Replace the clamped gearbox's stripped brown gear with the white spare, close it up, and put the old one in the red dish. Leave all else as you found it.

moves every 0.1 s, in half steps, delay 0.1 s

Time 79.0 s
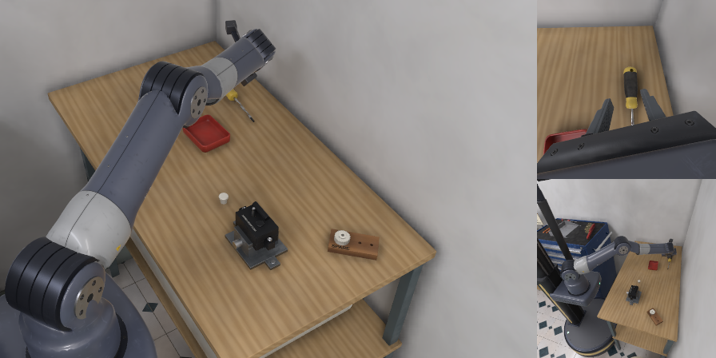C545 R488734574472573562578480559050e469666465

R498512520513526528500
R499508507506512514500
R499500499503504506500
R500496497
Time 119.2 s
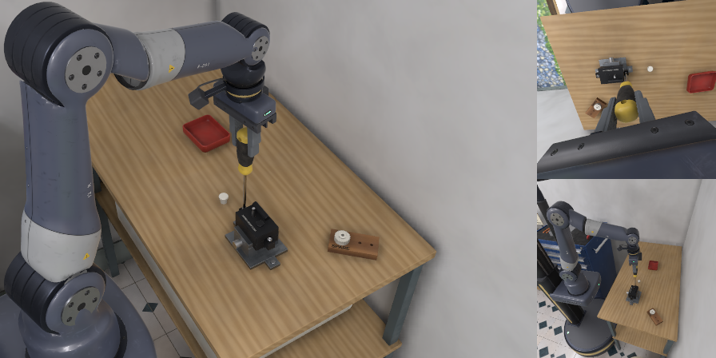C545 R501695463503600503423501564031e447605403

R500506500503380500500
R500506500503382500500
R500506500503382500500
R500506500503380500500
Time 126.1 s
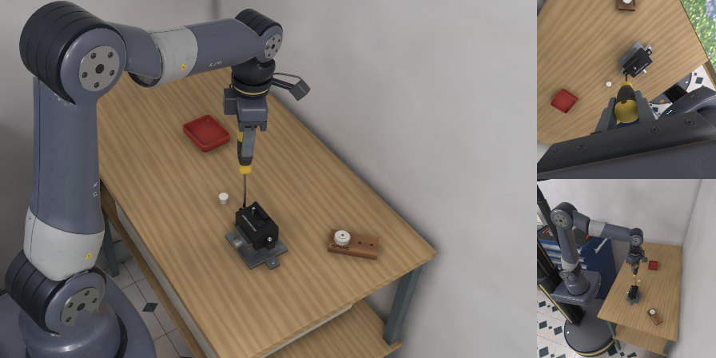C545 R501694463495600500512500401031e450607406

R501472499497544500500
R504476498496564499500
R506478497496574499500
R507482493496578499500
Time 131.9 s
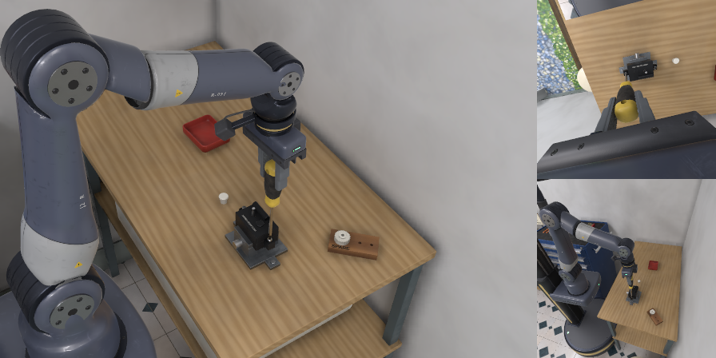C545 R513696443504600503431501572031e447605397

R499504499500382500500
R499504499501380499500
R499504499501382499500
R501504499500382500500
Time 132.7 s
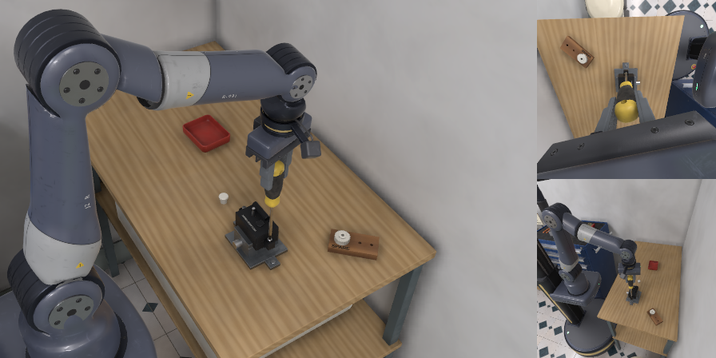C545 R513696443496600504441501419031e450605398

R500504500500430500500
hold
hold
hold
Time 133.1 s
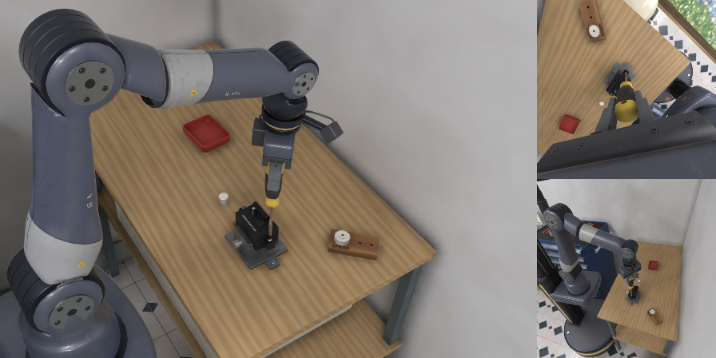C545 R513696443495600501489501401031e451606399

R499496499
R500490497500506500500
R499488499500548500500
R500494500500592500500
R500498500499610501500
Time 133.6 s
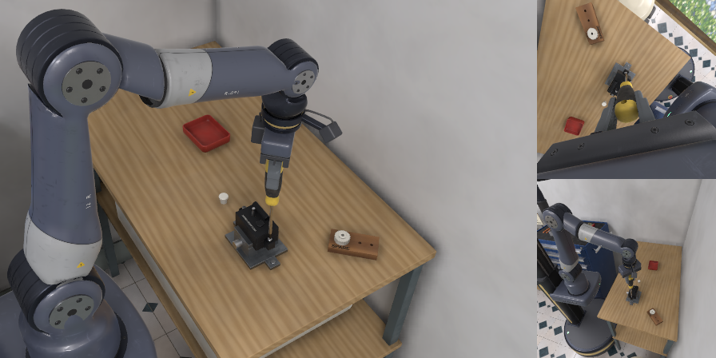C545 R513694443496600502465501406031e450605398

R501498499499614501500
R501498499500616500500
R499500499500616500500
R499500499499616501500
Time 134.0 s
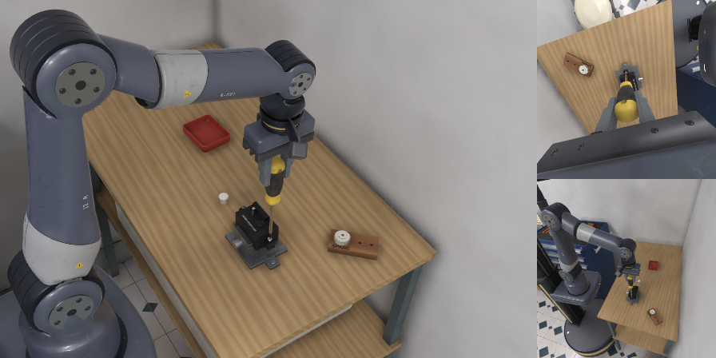C545 R514694443498600505411501455031e449605397

R500498500499616501500
R500498500500616500500
R499500499499618499500
R499500499499616501500
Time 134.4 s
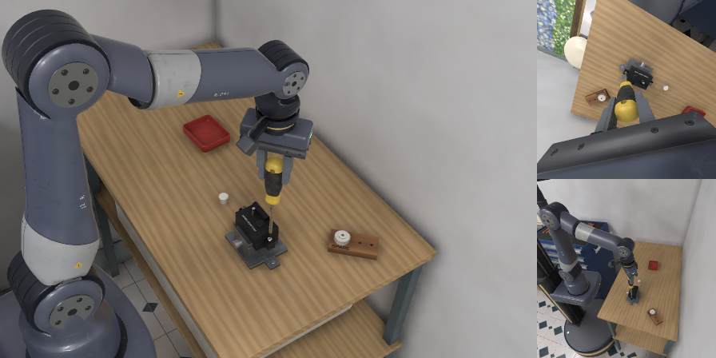C545 R513694443502600505408500539031e447604396

R501498499500618500500
R501498499500618500500
R499498499500616500500
R499500499499616501500
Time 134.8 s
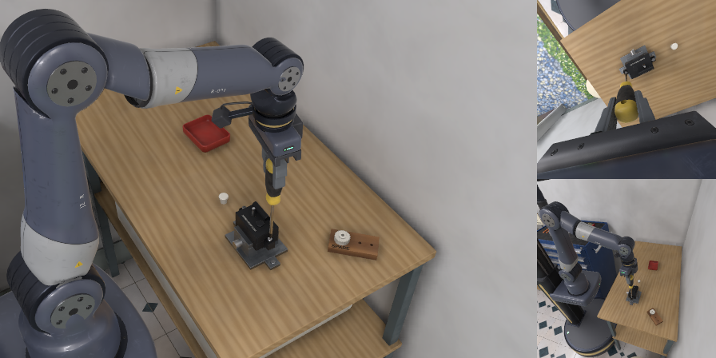C545 R513694443505600501471501596031e447604397

R500500500499618501500
R501500499500618500500
R500498497499616499500
R500498497499618499500
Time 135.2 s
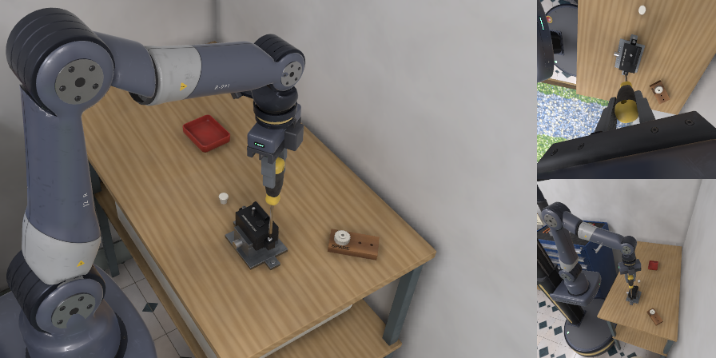C545 R514694443504600497554501584031e448605398

R500498500500618500500
R501498499500618500500
R500500497500610500500
R499508499500568500500
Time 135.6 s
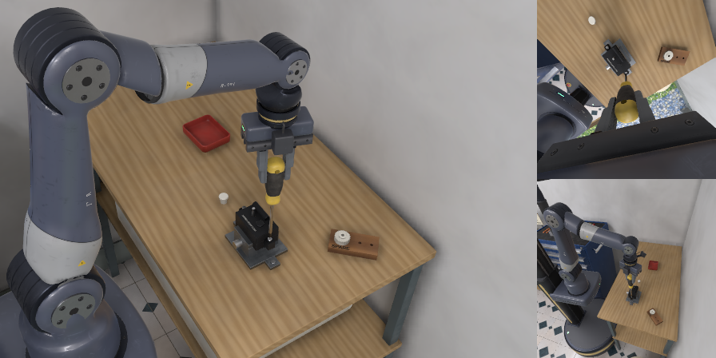C545 R514694443500600495599501512031e450605399

R499514499500516500500
R500510500500456500500
R500504497500408500500
R499504499500386500500
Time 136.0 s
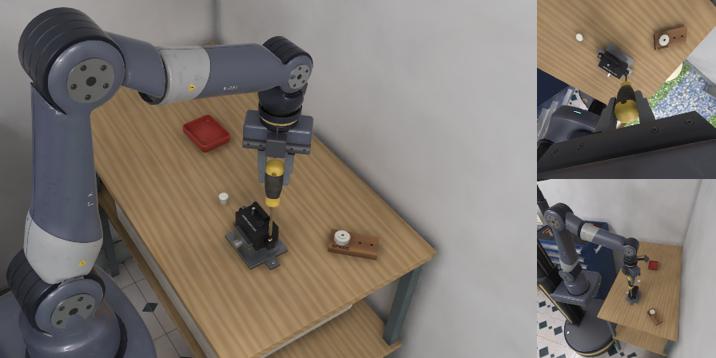C545 R514696443499600495600501496031e451606400

R499504499500384500500
R501504499500382500500
R500504497500380500500
R500506497501382499500
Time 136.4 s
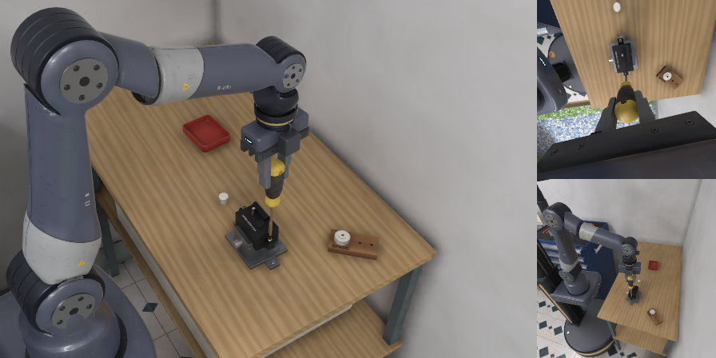C545 R513696443503600496569501572031e449605399

R500506497500382500500
R501506499500380500500
R500504500500382500500
R500504500501382499500
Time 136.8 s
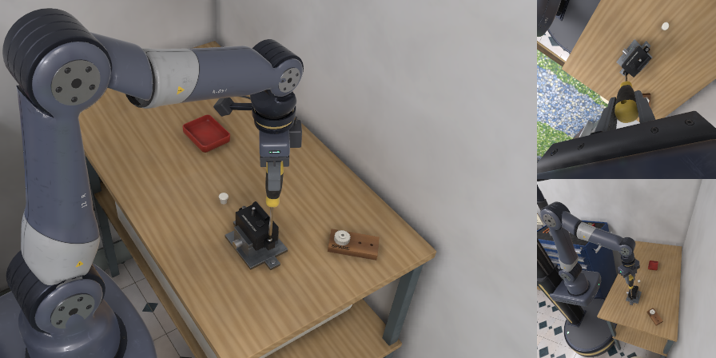C545 R513696443505600501478500598031e447605397

R499504499501382499500
R499504499501382499500
R500504500500380500500
R501504499500380500500
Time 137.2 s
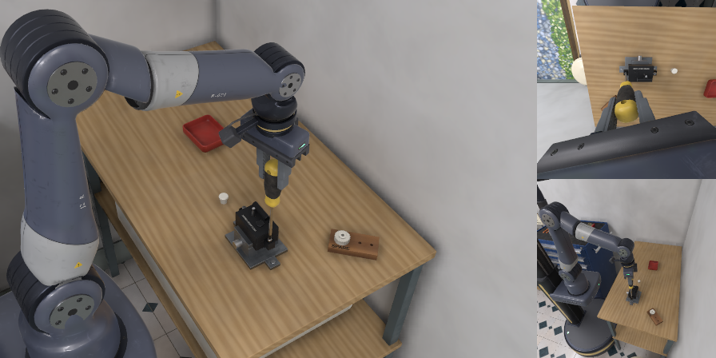C545 R513696443503600504417501556031e447604397

R500504497501380499500
R499504499501380499500
R500504500500382500500
R500504500500380500500
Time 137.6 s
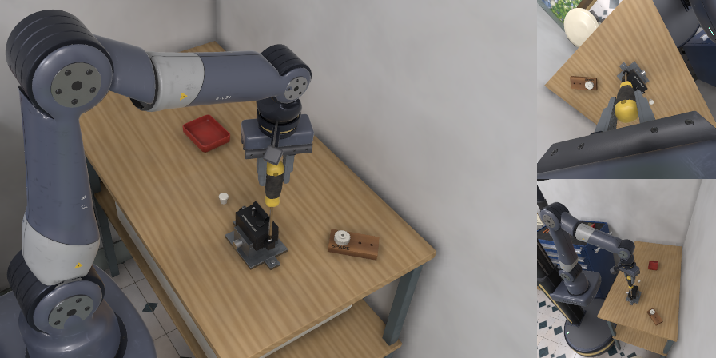C545 R513696443499600505408501461031e449605398

R500504497501382499500
R500504497501382499500
R501504499500388500500
R500504500500428500500
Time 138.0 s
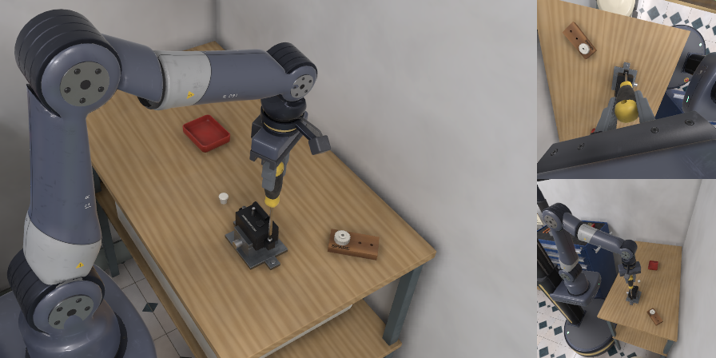C545 R513695443496600503459501409031e450605398

R499504499500472500500
hold
hold
R499496499
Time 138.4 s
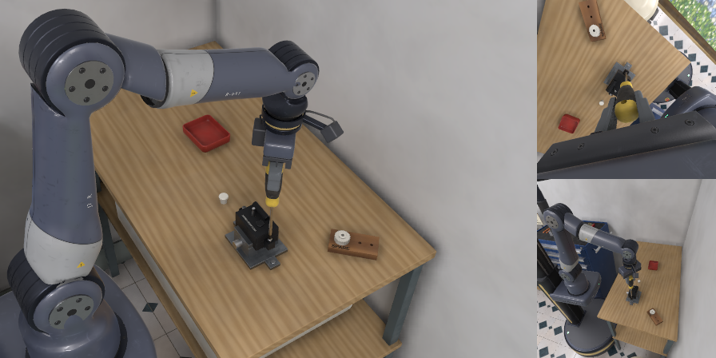C545 R513695443495600501490501401031e451606399

R499490499500506500500
R500490500500548500500
R501494499500592500500
R500498497500612500500
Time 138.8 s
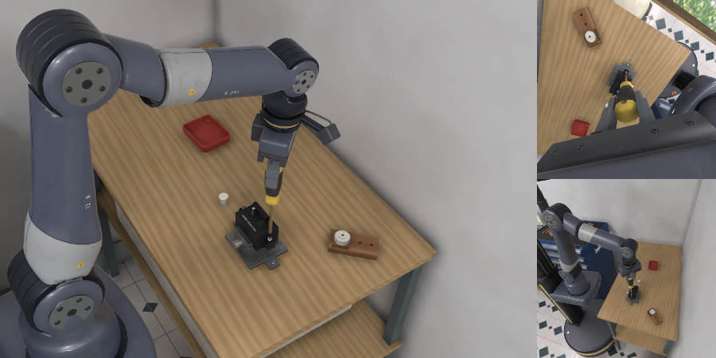C545 R513694443495600502466501406031e450605398

R499498499499616501500
R500498500499618501500
R500498500500616500500
R499498499500618500500
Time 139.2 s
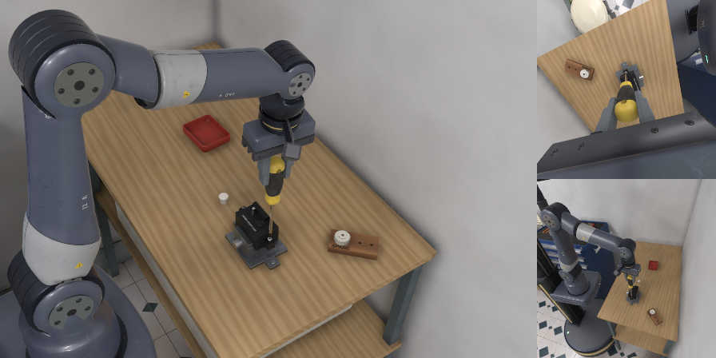C545 R514694443499600505406501465031e449605397

R499500499499616501500
R500500500499616501500
R501500499500618500500
R500498497500618500500
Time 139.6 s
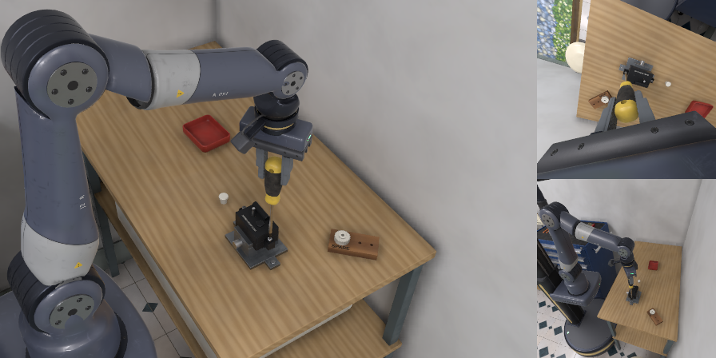C545 R513694443503600504413500549031e447604396

R499498499499616501500
R500498500499616501500
R500500500500618500500
R501500499499616499500
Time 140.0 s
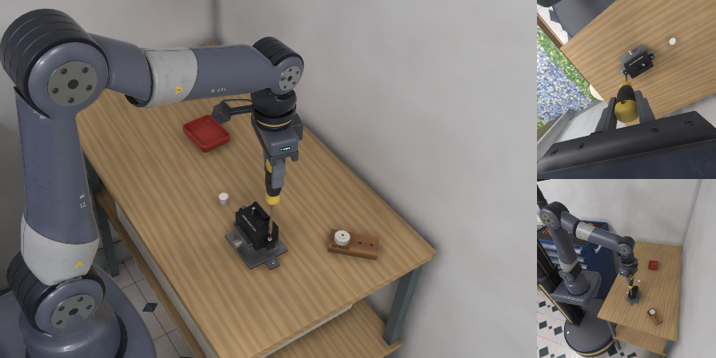C545 R513694443505600501481500598031e447604397

R500498497499618501500
R500498497500616500500
R501500499500618500500
R500500500500616500500
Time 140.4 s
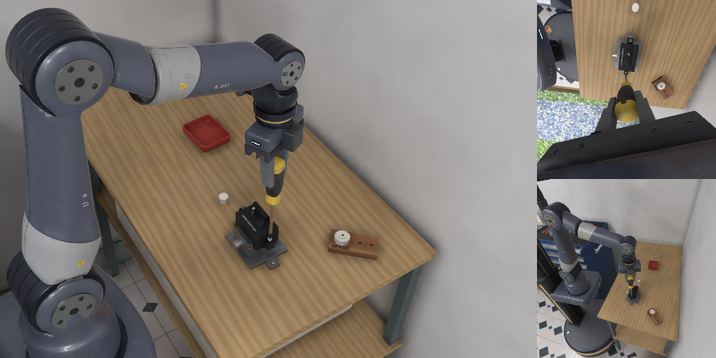C545 R514694443503600496571501570031e448605399

R499498499499618501500
R499498499497616500500
R501500499499608499500
R500508497500570500500
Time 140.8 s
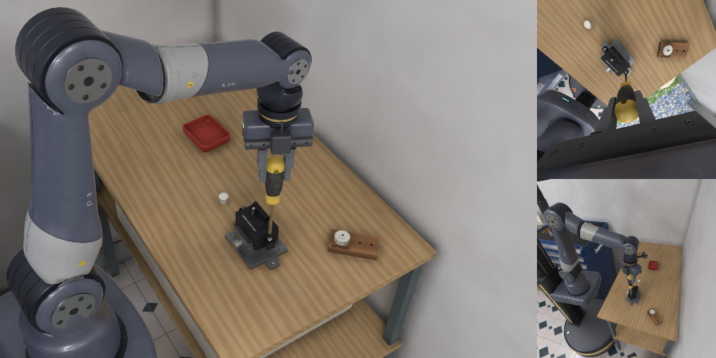C545 R514694443499600494600501492031e450606400

R499512499500516500500
R499510499500456500500
R499504499500408500500
R500504497500386500500
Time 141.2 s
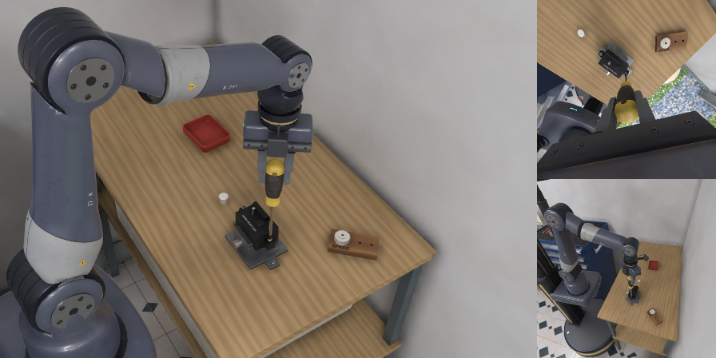C545 R514695443500600495600501505031e451606400

R500504497500382500500
R500504497500382500500
R500504500500382500500
R500504500500382500500
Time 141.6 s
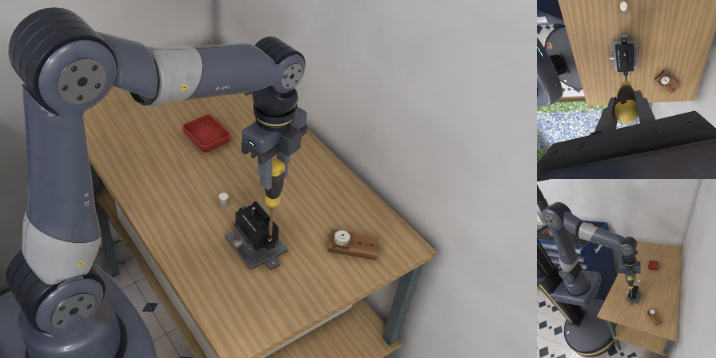C545 R513695443504600497561500580031e449605399

R500504497500382500500
R500504497500382500500
R500504497500380500500
R500504500500382500500
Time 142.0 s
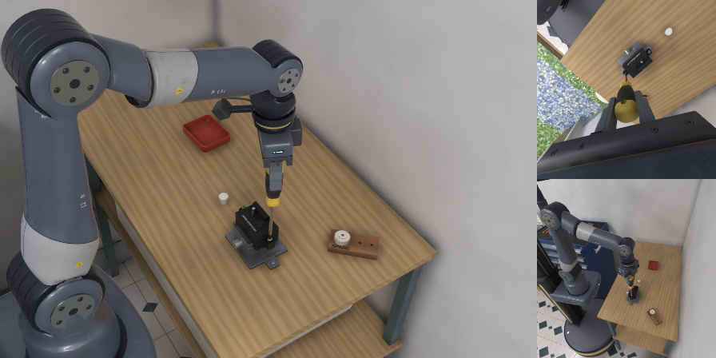C545 R513695443505600501478500598031e447605397

R499504499500382500500
R499504499501382499500
R500504497501382499500
R501504499500382500500
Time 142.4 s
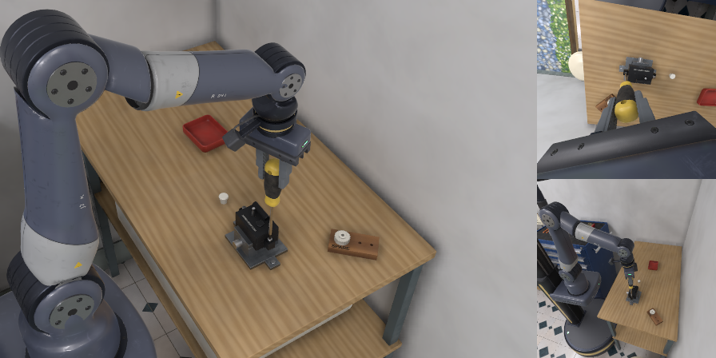C545 R513695443503600505411500546031e447604397

R500504500500382500500
R499504499501382499500
R499504499501380499500
R501504499501380499500
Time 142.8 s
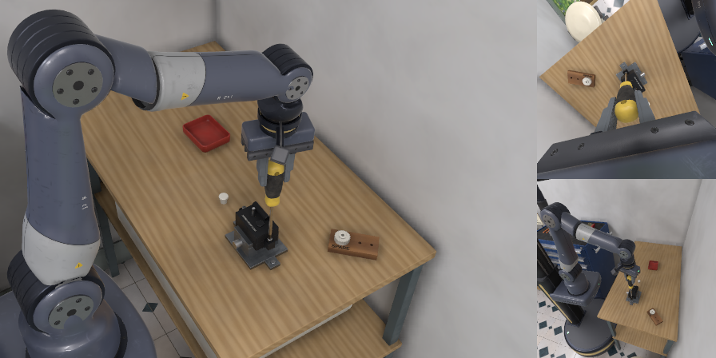C545 R513695443498600505408501462031e448605397

R501504499500380500500
R500504500501380499500
R499504499501390499500
R500504500500430500500
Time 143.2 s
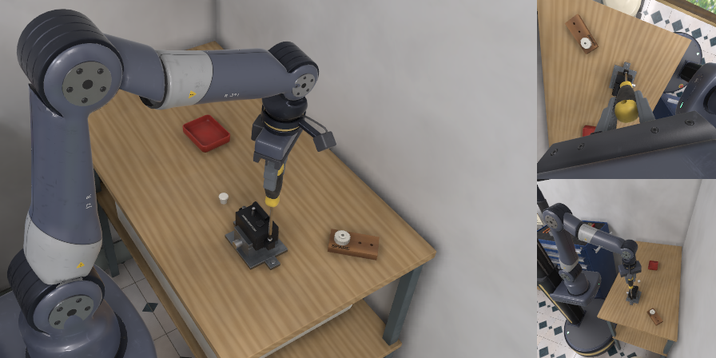C545 R513695443495600502469501405031e451605399

R501504499500472500500
hold
hold
R499496499
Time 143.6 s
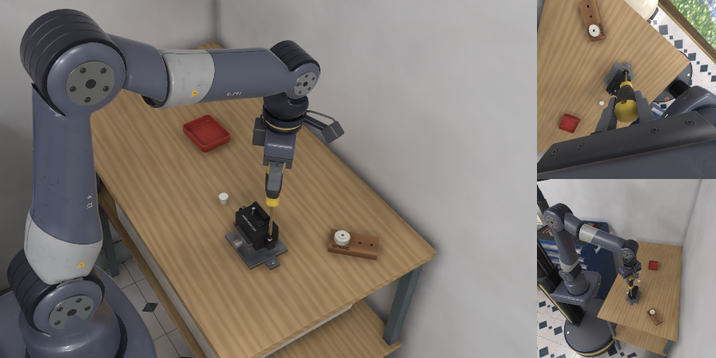C545 R513695443494600501490501401031e451606399

R499490499500506500500
R499488499500546500500
R500494500500592500500
R500498500499612501500
